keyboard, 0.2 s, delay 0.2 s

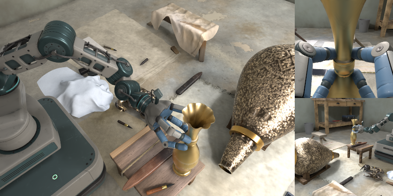R 124 574 318, 75 8 -66, -51 71 -49, 44, tips 0 -29 156, 29 0 157, 0 34 158, -33 0 157. Camera 1008, 0 77 64, 100 0 0

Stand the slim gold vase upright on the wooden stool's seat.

> f4 x15
